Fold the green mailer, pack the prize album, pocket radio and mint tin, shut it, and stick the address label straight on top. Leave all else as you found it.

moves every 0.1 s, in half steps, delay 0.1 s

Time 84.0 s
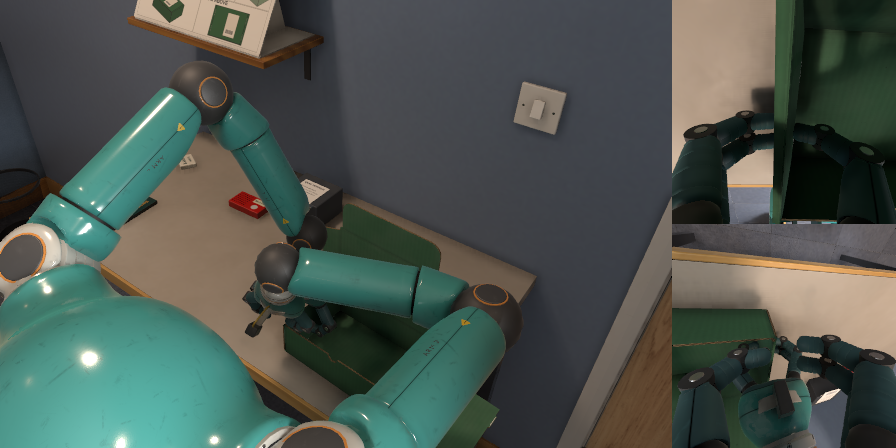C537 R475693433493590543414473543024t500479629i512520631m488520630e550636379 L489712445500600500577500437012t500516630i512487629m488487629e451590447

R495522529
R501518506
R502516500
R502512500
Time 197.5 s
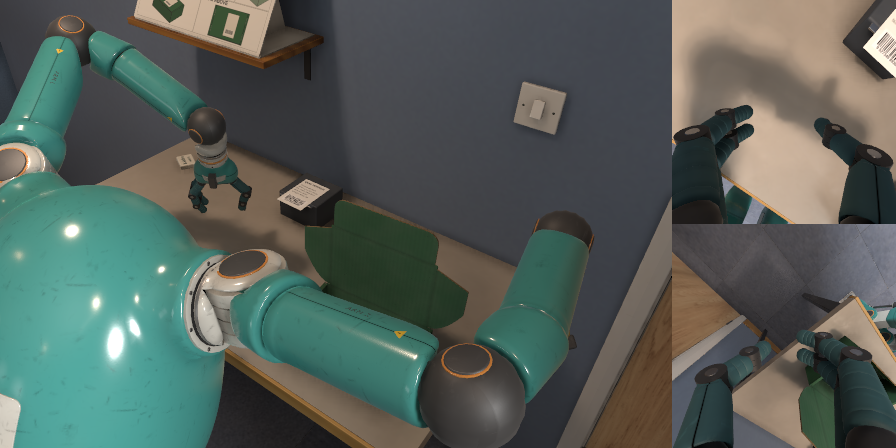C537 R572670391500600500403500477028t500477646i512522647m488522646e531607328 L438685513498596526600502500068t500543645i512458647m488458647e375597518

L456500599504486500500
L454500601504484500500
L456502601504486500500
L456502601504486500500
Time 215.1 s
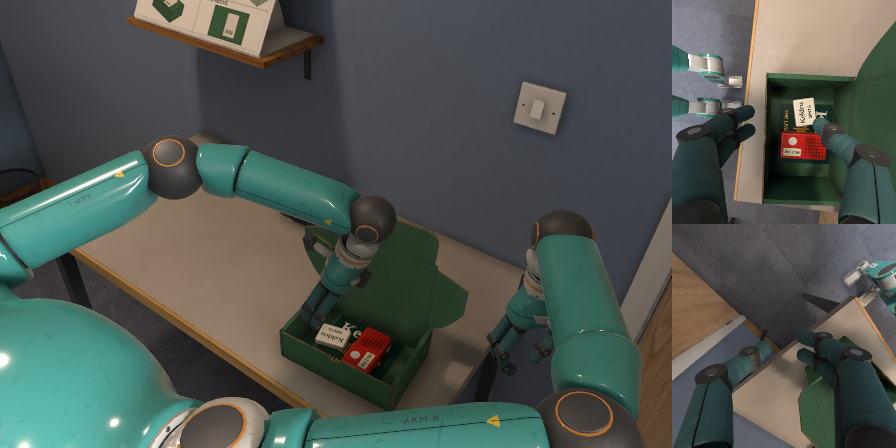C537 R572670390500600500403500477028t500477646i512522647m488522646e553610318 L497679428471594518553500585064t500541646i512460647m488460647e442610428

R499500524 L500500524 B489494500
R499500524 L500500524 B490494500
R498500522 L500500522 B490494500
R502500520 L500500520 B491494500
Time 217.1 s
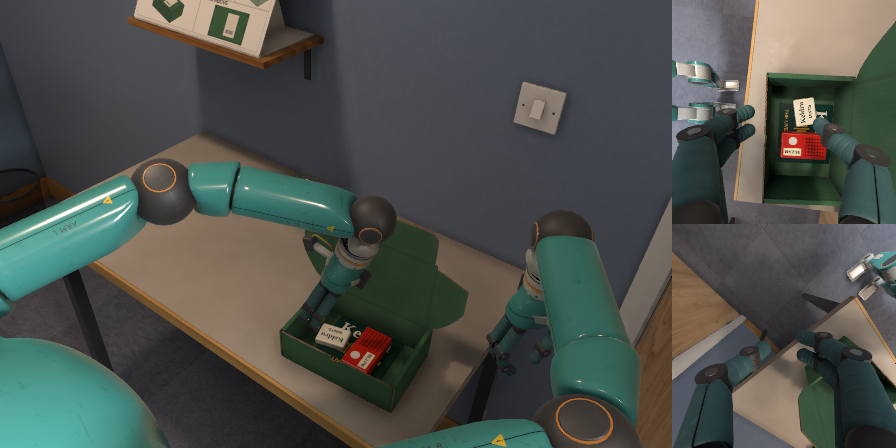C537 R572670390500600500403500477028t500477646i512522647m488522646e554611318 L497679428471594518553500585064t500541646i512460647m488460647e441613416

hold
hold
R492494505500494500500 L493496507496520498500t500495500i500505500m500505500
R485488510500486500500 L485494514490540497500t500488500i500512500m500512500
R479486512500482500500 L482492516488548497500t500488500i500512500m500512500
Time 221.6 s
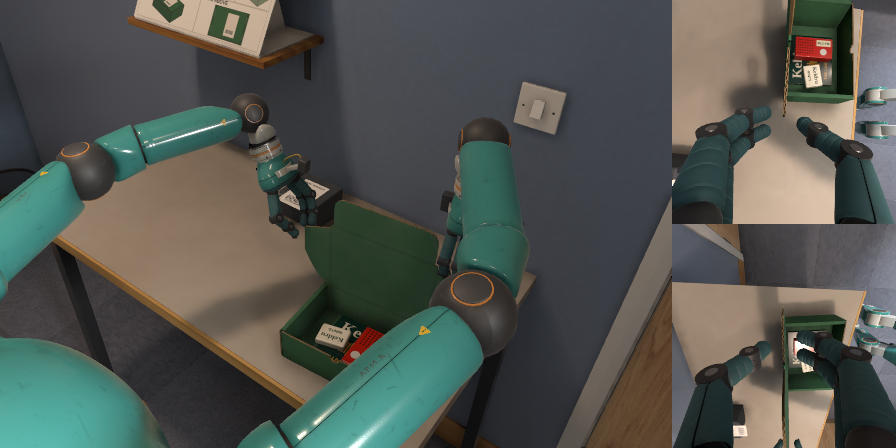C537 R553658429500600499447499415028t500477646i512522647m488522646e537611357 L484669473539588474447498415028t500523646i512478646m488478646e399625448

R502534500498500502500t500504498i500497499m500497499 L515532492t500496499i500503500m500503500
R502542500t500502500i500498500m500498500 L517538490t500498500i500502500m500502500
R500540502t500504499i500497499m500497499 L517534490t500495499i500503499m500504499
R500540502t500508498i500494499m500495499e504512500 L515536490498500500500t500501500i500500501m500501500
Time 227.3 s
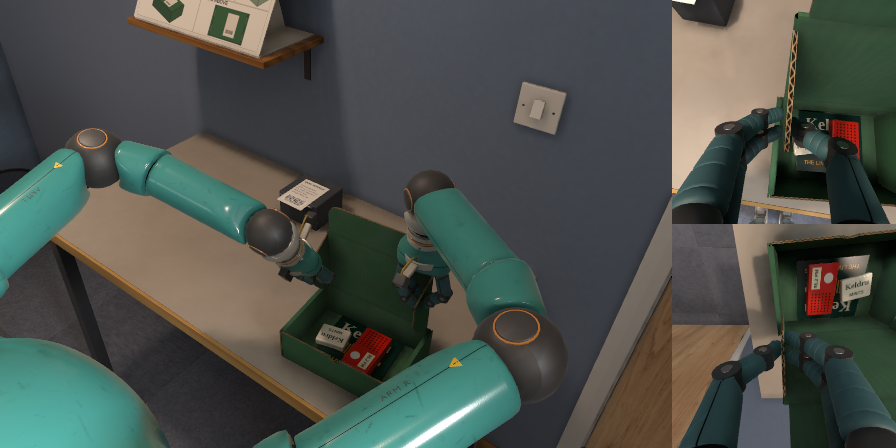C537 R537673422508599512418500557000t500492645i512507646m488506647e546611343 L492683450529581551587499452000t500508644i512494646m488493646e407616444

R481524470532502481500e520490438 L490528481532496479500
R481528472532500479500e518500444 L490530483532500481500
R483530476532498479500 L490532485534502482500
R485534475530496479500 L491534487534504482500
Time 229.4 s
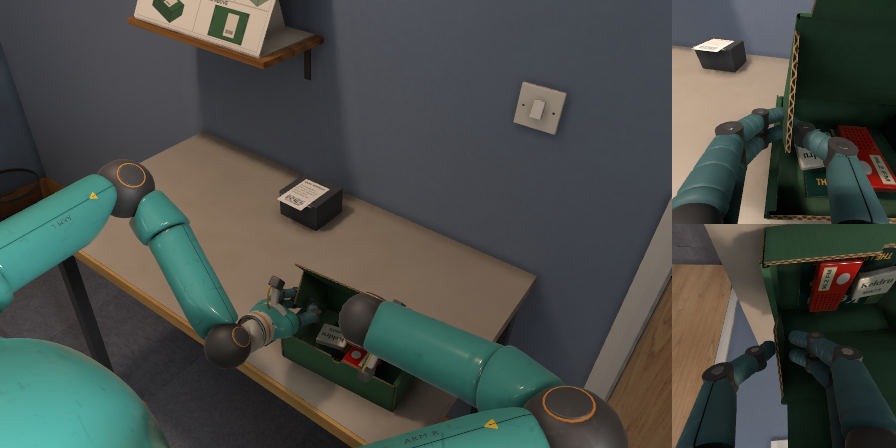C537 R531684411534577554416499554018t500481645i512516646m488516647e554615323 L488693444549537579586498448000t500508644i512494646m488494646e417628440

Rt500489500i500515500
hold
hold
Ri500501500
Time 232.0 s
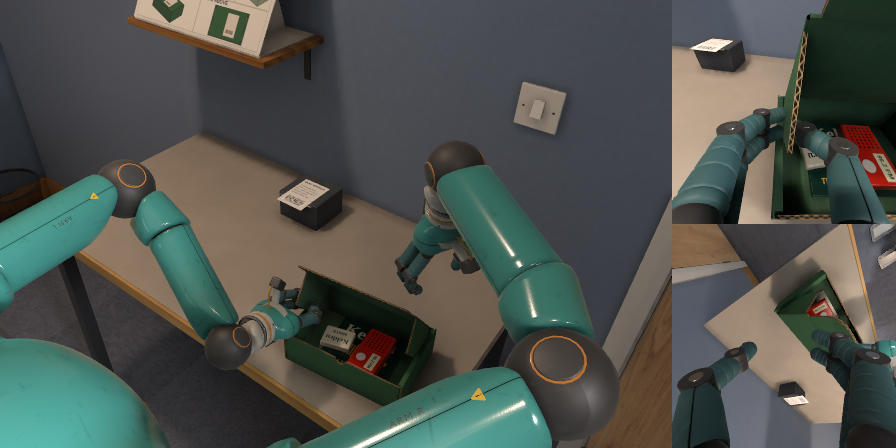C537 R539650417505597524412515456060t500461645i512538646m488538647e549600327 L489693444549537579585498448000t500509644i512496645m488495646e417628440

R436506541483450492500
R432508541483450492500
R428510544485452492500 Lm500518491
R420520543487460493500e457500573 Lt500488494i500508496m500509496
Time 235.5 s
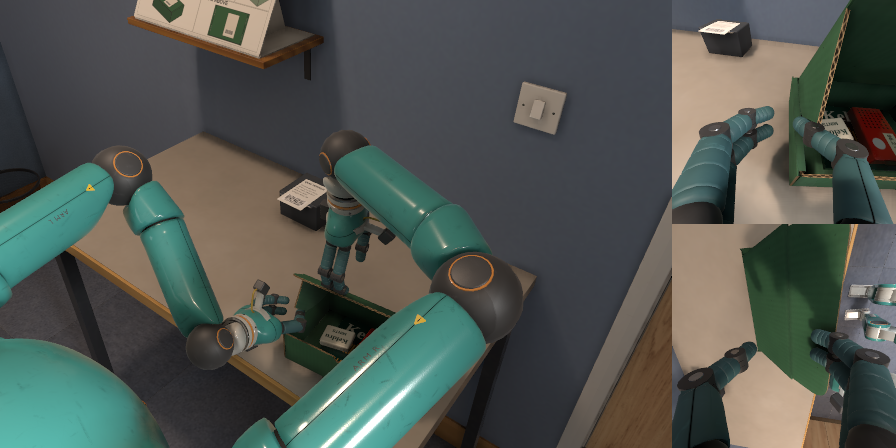C537 R507661427506599510449512415059t500461645i512537647m488537647e536602355 L481696441546545576586499449021t500519646i512481646m488481647e417621439

R493544489e508510495 Lt500504501
R498548496i500503500m500502500 L500514498t500504501
R502550504i500504500m500502500
R507550509m500502500
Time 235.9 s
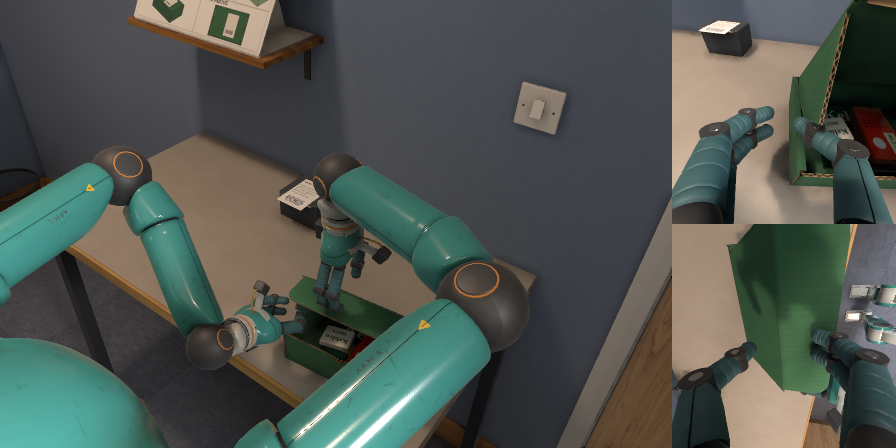C537 R506668425506599510449512415060t500461645i512538647m488538646e538604354 L480697441546545576586499449022t500520645i512481646m488481647e418621439

R510546517
R514540523
R517536528i500501501 Lt500504501
R517526526m500499501
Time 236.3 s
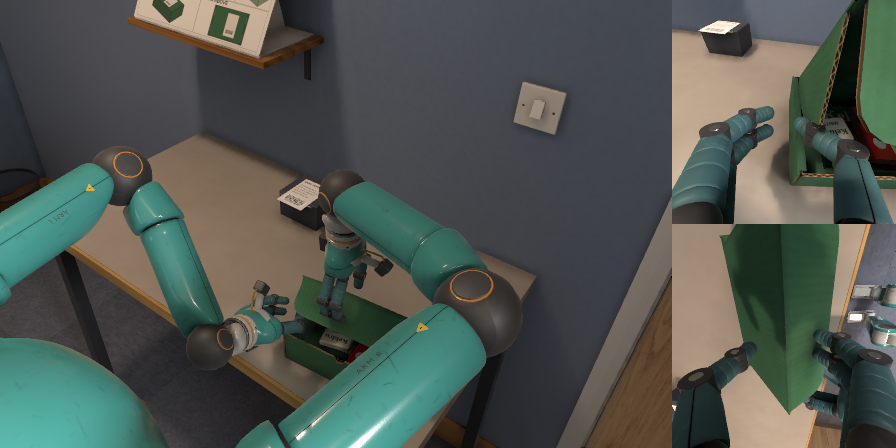C537 R507677428506599509449511415062t500461645i512540646m488540646e538609356 L480697441546545576586499449022t500520645i512481646m488481647e418621439

Ri500499501
R500502500i500497500
R493490487i500496500m500496500
R488478479i500496500m500496500e505478485
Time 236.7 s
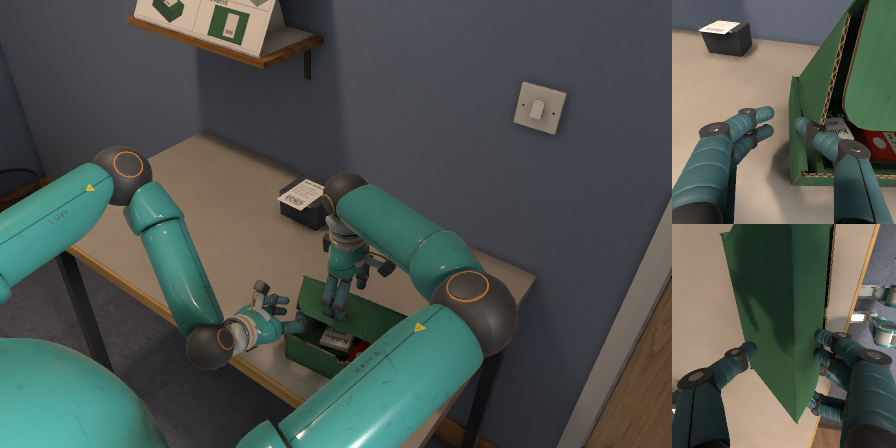C537 R508678429506599510449511415063t500461645i512541647m488541647e537611357 L481697441546545576586499449022t500520645i512481646m488481647e418621439

R488470479m500496500e503474486
R490474485i500497500
hold
R500498500m500498500
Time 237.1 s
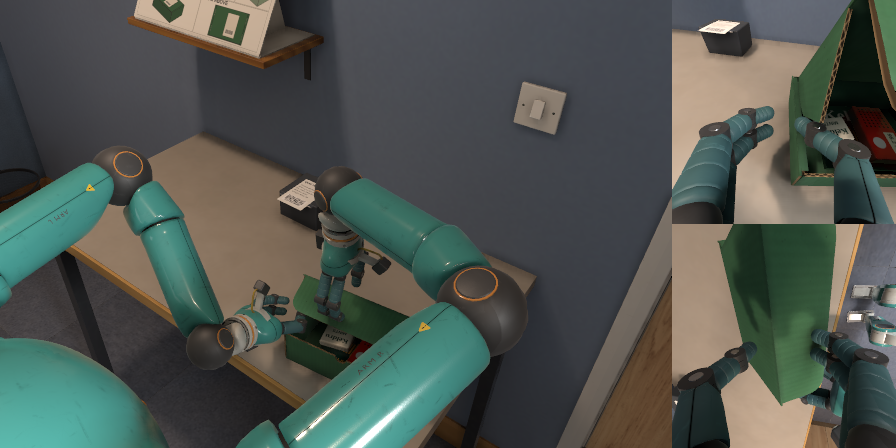C537 R506673425506599510449512415059t500461645i512537647m488537647e538606354 L481697441546545576586499449023t500521645i512481646m488481647e417621439

Rm500499500
Ri500500499
L493508493
Ri500501500 L482496486t500502501
Rm500500499 L463486496493500509500t500511500i500491500m500492499
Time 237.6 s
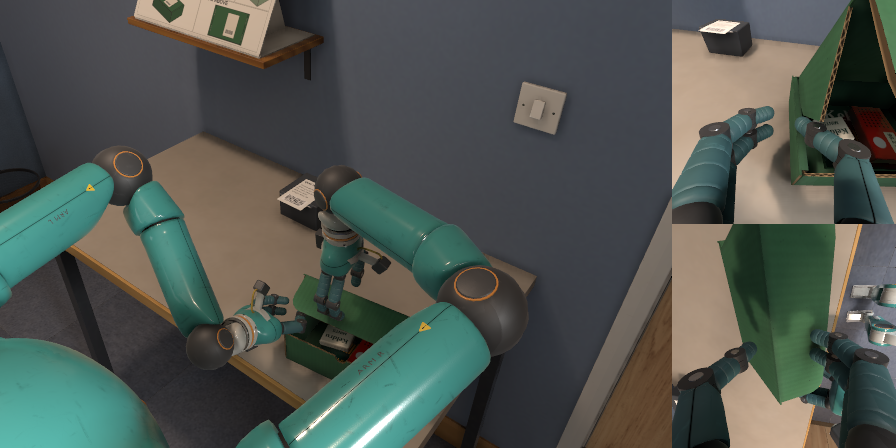C537 R506672425506599510449512415059t500461645i512537646m488537647e538606354 L480697441546546576586499449024t500522646i512481646m488481647e417621439

L442480526483498514500t500520499i500483500m500483499
L444482556474496519500t500518499i500483500m500483500
Rm500501500 L471484571466498524500t500508499e410432521
L502488574460502522500t500500499e427440510
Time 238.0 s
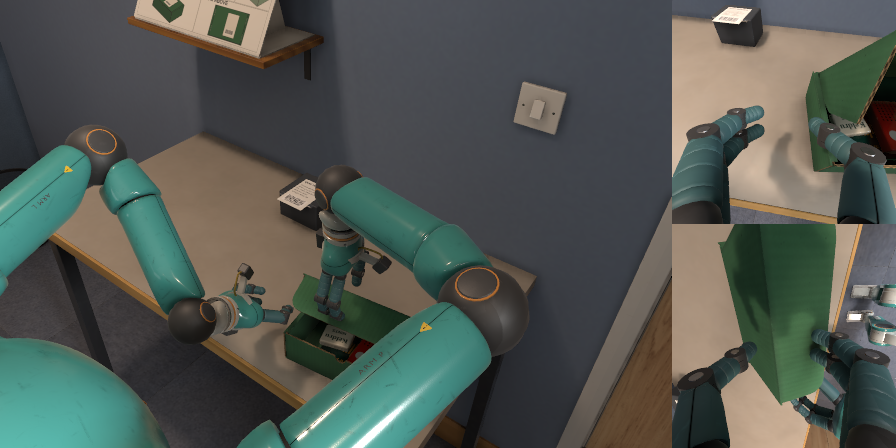C537 R506672425506599510449512415059t500461645i512538647m488537646e538606354 L470694445540558571587501450055t500540646i512468647m488467647e405613444

L520492572456506519500
L529500567455512515500t500498500
L537500565457514509500i500499500
L548502559458516502500
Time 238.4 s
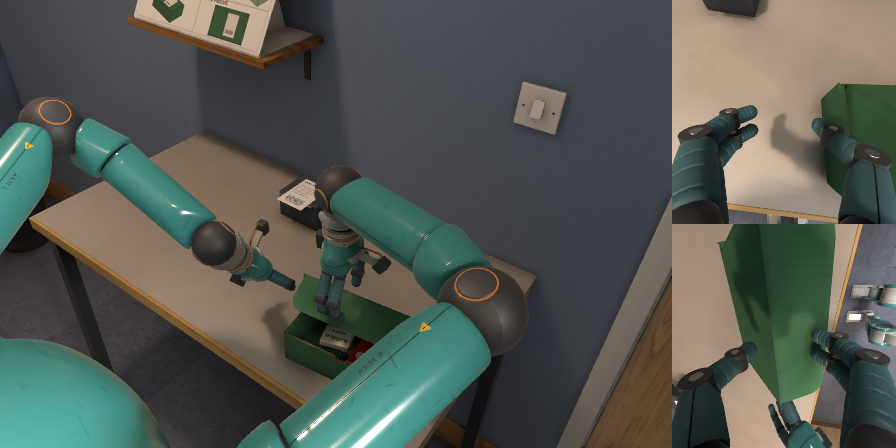C537 R506672425506599510449512415060t500461645i512538647m488538646e538606354 L472693460532582547585497447060t500540645i512463646m488463647e392604446

L568504555461520496500
L583506546465524490500
L592508535472524483500
L595512520478522482500
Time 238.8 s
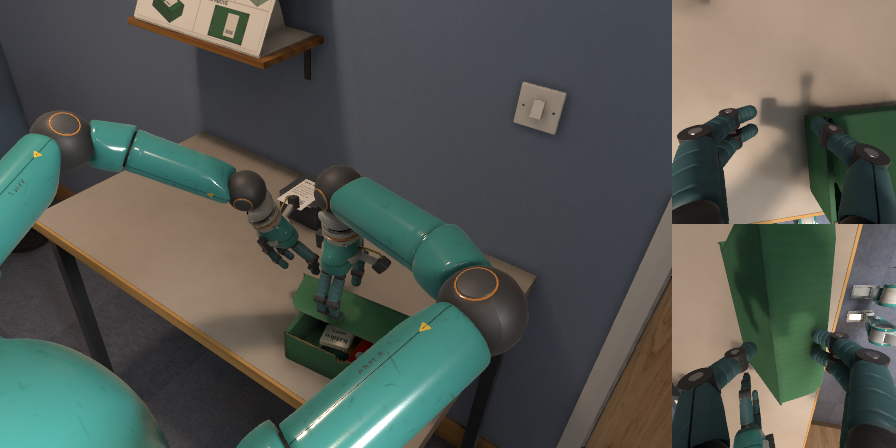C537 R506672425506599510449512415060t500461645i512538647m488538646e538606354 L486693472539590517576479439059t500539645i512462646m488463647e396613447

L597520502484518484500
L592528480489512489500
Ri500499499 L582536459495506494500
L574542442498504496500
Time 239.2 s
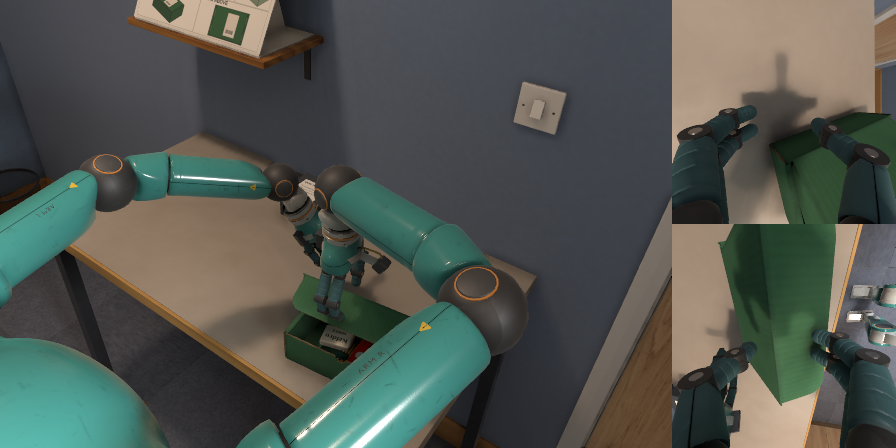C537 R506672425506599510449512415060t500461645i512538647m488538646e538606354 L507696473550586500565462434059t500539645i512462646m488463647e411630443

L568544437
L553536446
Ri500501501m500500501 L525518471
hold
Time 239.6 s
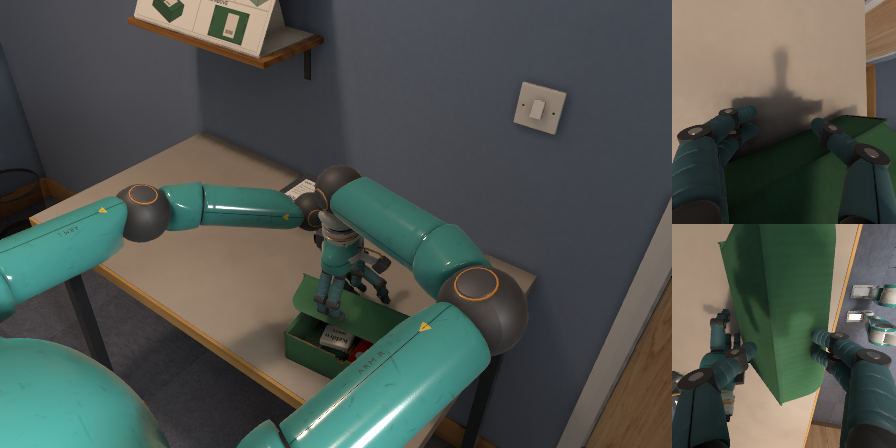C537 R506672425506599510449512415059t500461645i512537646m488538646e538606354 L521705460551586498563460433059t500539645i512462646m488463647e424637435

Rm500500501
hold
L500502496
L497502490
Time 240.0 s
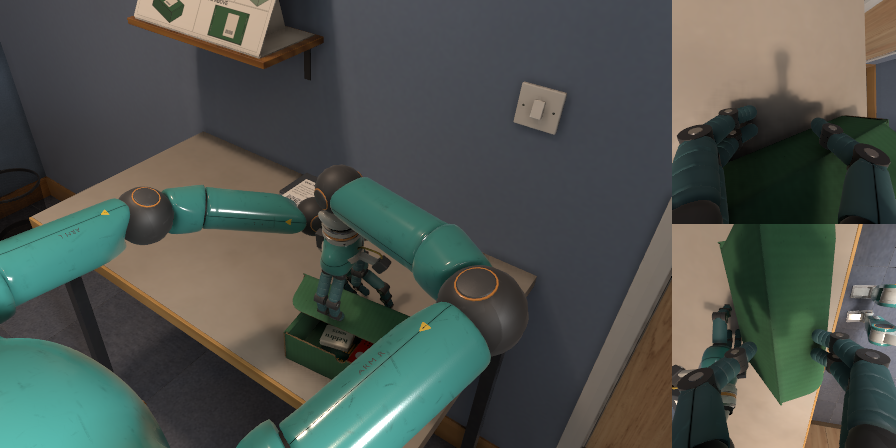C537 R506672425506599510449512415060t500461645i512538647m488538647e538606354 L522705460552586498563461433059t500539645i512462646m488463647e424637435

L494500485500498500500
L494498483
R502506502502498500500 L494500485
R506512503502496498500 L495502490
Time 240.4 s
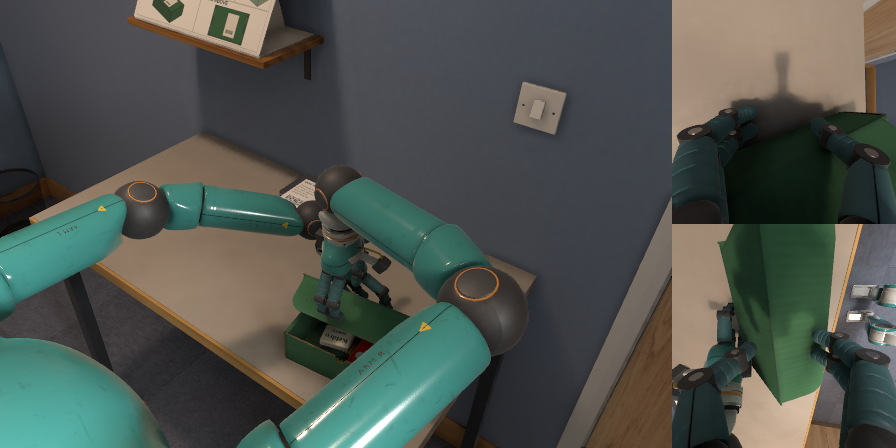C537 R506672425506599510449512415060t500461645i512538647m488538647e538606354 L521705457552586499564461434059t500539645i512462646m488463647e422635436

R509518505502496498500t500502500i500499499m500498499
R509522507t500509499i500493499m500492499
R507524507t500516497i500487498m500486498
R507522509t500513498i500489499m500488499 Lt500501500
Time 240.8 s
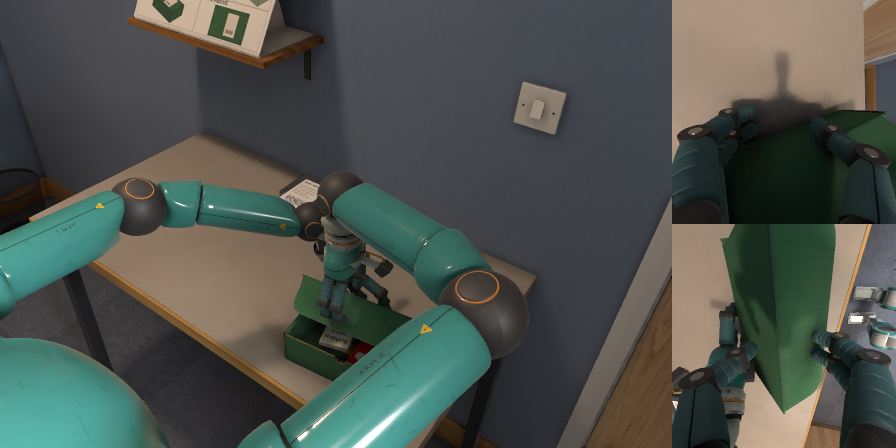C537 R507676426506599511451513414056t500464645i512537646m488538646e539608354 L521705456552586499564460434059t500539645i512462646m488463647e421635437

R507516511t500507499i500491499m500491499
R507514511t500500501i500495500m500495500
R505520506506500497500t500498502m500495500
R499528494517500490500
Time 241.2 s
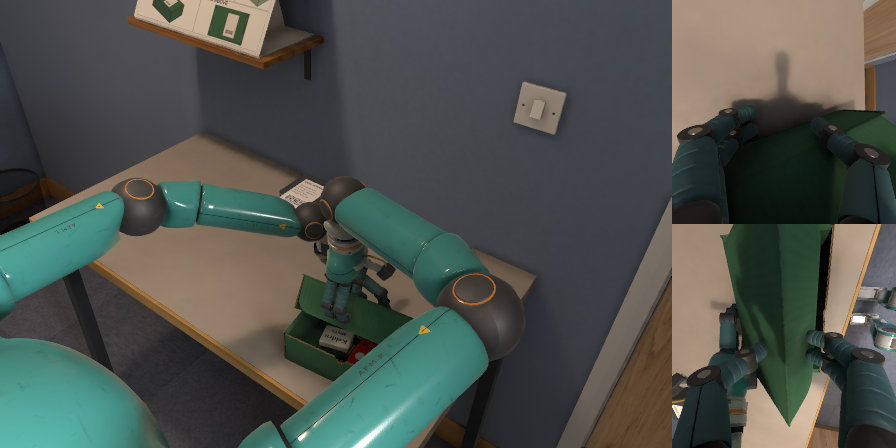C537 R508678428507599511451513414040t500474643i512531646m488531646e539610356 L521705456552586499564460434059t500539645i512462646m488463647e422635437

R492532485525500485500i500498500m500497500e516498476
R490534481528500483500t500501500m500498500e514500478
R490534483528500483500e512504483
R492536483529500485500t500499500i500500501m500499500 Lm500499500
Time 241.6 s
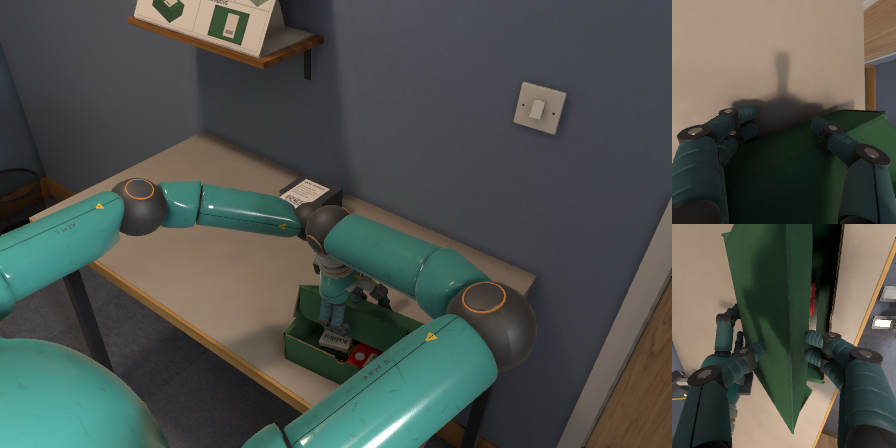C537 R507684426515595527453531417041t500472645i512530646m488530646e541610352 L520705456552586499564460434060t500539645i512462646m488463647e421635437

R490534483525500487500m500501500
R490534481519500490500t500498500i500501500
R490526485511500493500 Lt500501501
R495514492t500502500i500498500m500498500
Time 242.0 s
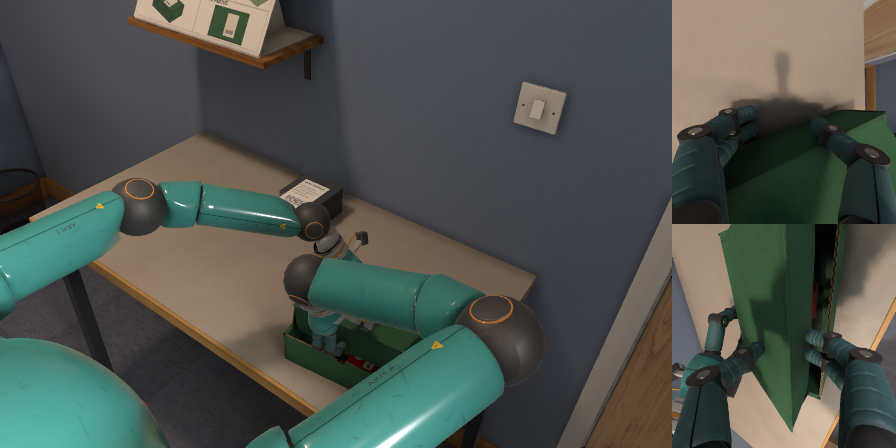C537 R505691422524587543457549424045t500469645i512531647m488531646e543613350 L521705456552586499564460434060t500539645i512462646m488462647e421635437

Rt500506499i500497500m500497500
hold
hold
Lt500500499
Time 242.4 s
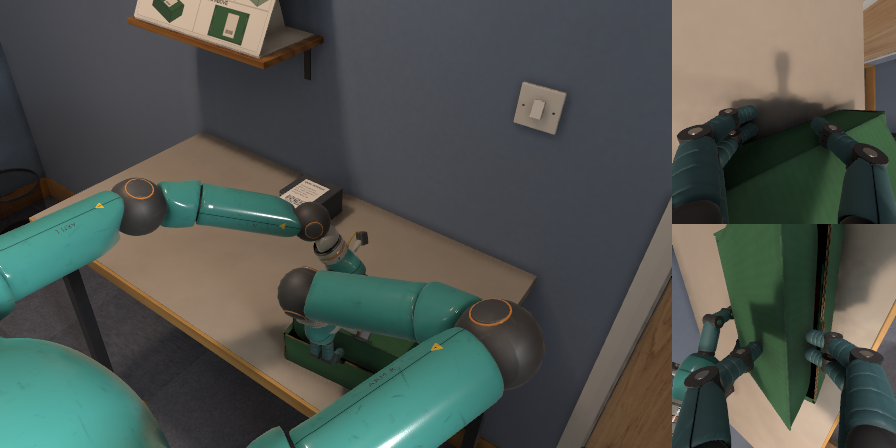C537 R504692421525586545458551425046t500468645i512532647m488531646e543614350 L520705456552586499564460434060t500540646i512462646m488462647e421635437

hold
hold
hold
R498502496490500505500t500503500i500498500m500498500
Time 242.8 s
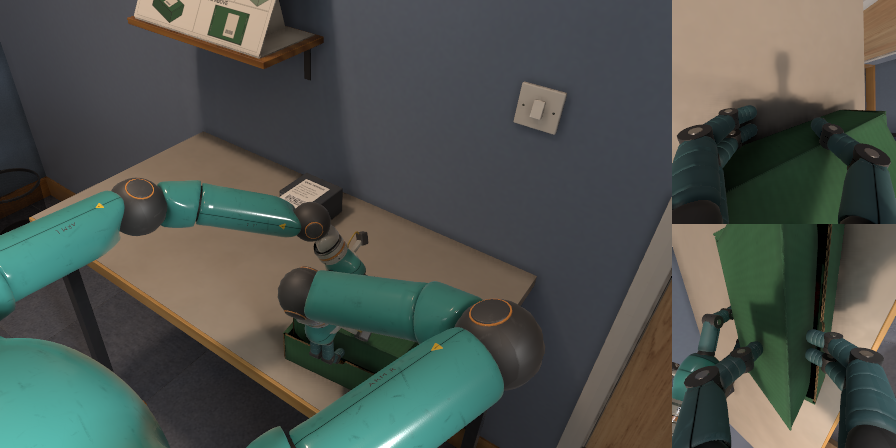C537 R504692421525586545458551425046t500468645i512532647m488532647e543615350 L521705456552586499564460434060t500539645i512462646m488462647e421635437

R495504492479500512500t500501500i500499500m500499500
R493504491472500517500t500499500i500501500m500501500
R493506491472500517500i500502500m500502500
R493508491472500517500t500501500 Lt500500501
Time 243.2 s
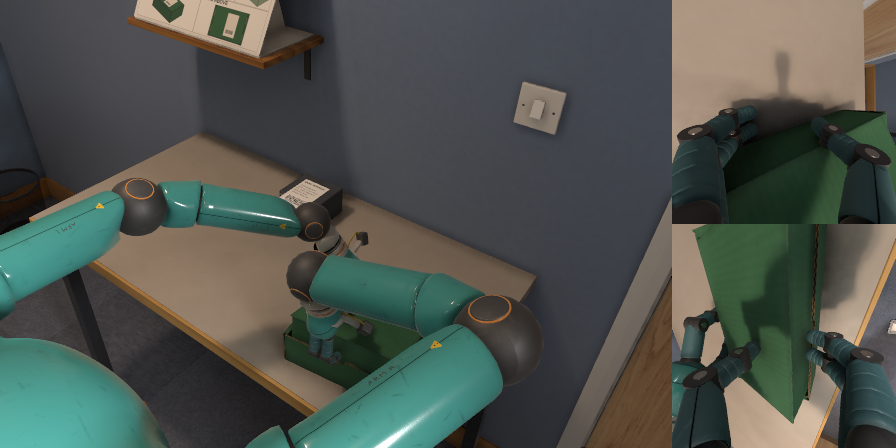C537 R503693419518593531454536419051t500464646i512532647m488532647e543613351 L521705456552586498564460434060t500539645i512462646m488462647e421635437

R493510493472500517500
R495512494472498517500
R495518494471498515500t500504499 Lt500499500
R495524494475500515500t500505499e488512521
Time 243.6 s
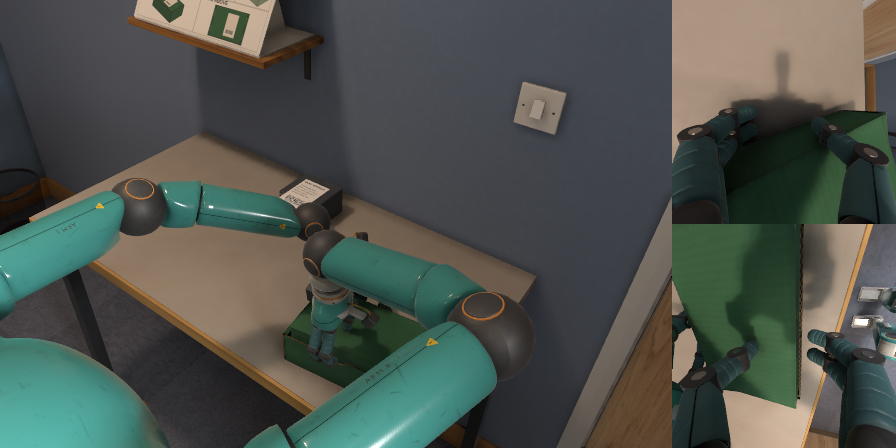C537 R503694418506599512451513414054t500463646i512534647m488534647e542615353 L521705456552586498564460434060t500540646i512462646m488462647e421635437

R496524496481500512500t500505499e492516517
R498516498489500507500t500504499e495512511
hold
Rt500503500
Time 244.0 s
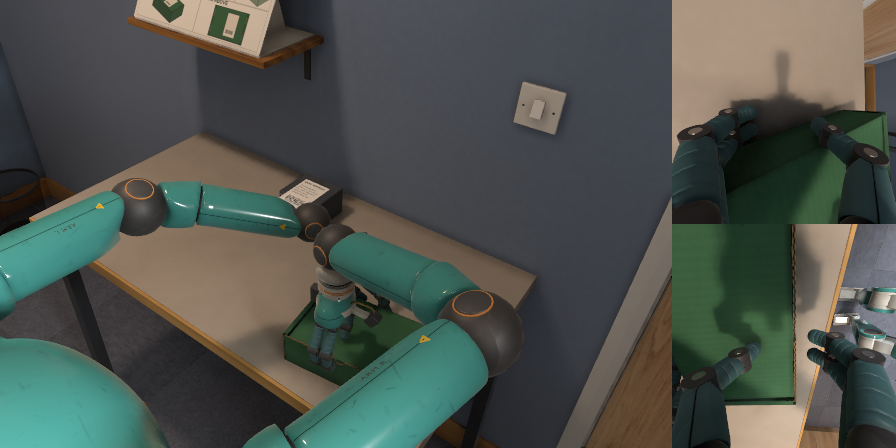C537 R502697417500600501451501413051t500466644i512534647m488534647e540617356 L521705455552586498564460434060t500539646i512462646m488462647e421635437

hold
hold
R506470497498506500500t500508501i500491500m500491500 L501482512
R514434499496514502500t500511501i500488500m500488500 L500462524t500500499
R527434507498530502500t500501500i500497499m500497499 L495448525502500500500
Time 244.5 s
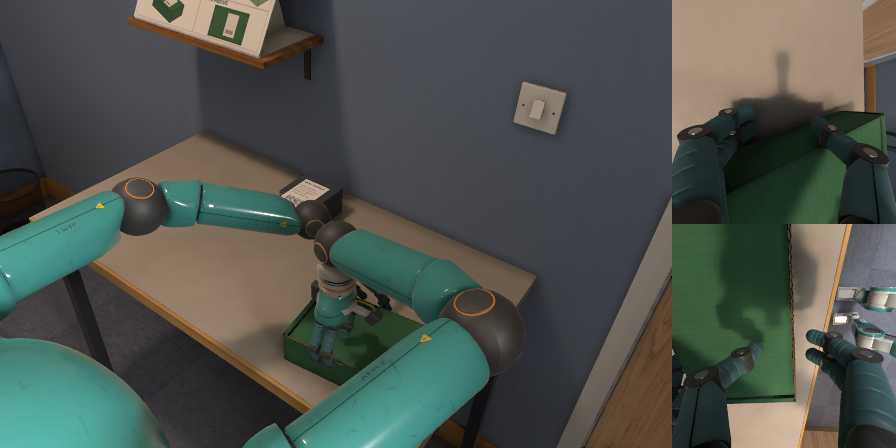C537 R503693417500600501448501415042t500471645i512530647m488530647e540616356 L521703457551586498564460434060t500539646i512462646m488462647e422635437

R539466508498542500500t500510498i500491498m500491498 L488450515
R545486509500550500500t500501500i500498500m500498500e503488490 L483450514e481460512
R545490511500550500500t500511497i500491498m500491498 L483450512t500500501
R545492509500550500500t500500501i500500501m500500501 L479452510
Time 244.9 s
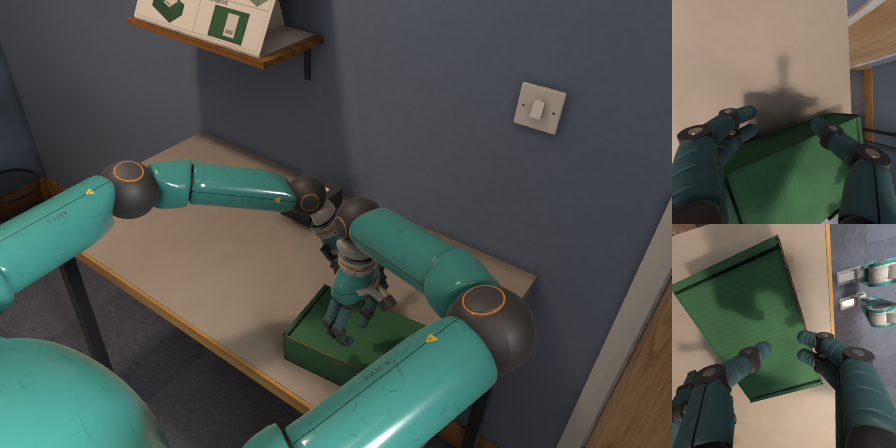C537 R511686419500600500424500435028t500477644i512522646m488522646e541612353 L518692461552586499564461434060t500539645i512462646m488462647e419628439

R547494509500550500500t500505499i500496499m500496499 L475454509t500496500i500504500m500504500
R547494511500550500500t500496502i500502501m500502501 L471456511t500488500i500512500m500512500
R545492511500550500500 L469460511t500488500i500512500m500512500
R545492509500550500500e500494498 L463464514t500488500i500512500m500512500
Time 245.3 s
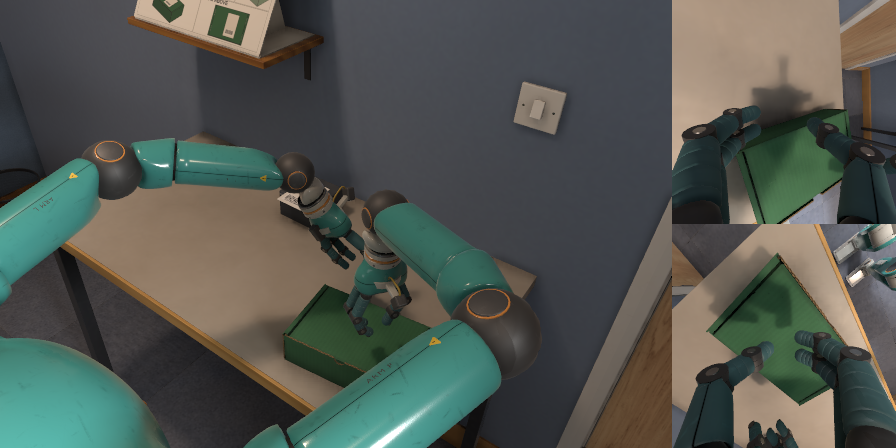C537 R521684421500600500405500468024t500479645i512520646m488520646e542612351 L512682463552586499564461434046t500532646i512469647m488469647e413620442

R545494509500550500500e500496498 L459466514t500496499i500503499m500503499
R545494511500550500500e498496500 L457472515t500488497i500509498m500510498
R545494509500550500500 L455476515t500498500i500501500m500502500
R545492509500550500500 L455476515t500491497i500507498m500508498
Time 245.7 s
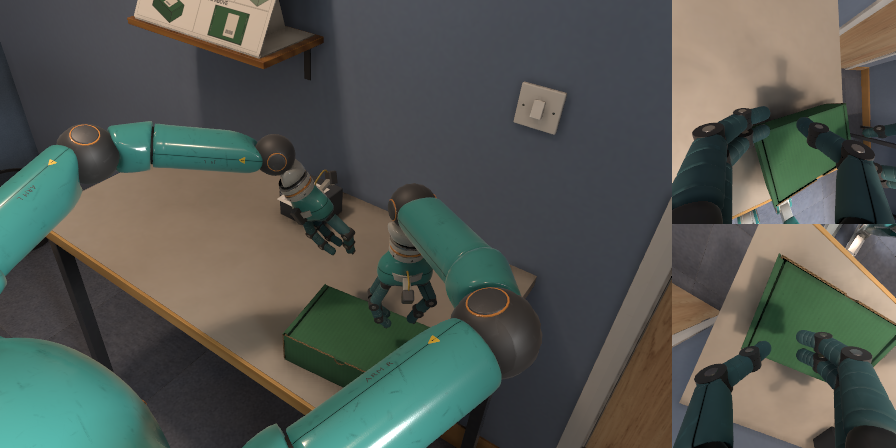C537 R531683424500600500400500505027t500477645i512521646m488521646e542611351 L503676466552586499564461434024t500520644i512479645m488479646e404615445

R547494509500550500500 L453476515t500503501i500500501m500500501
R545494511500550500500 L455476515t500496499i500502500m500503499
R543494510500546500500 L457478515t500504502i500498502m500498501
R527496505500530500500 L473486509i500499501m500498501
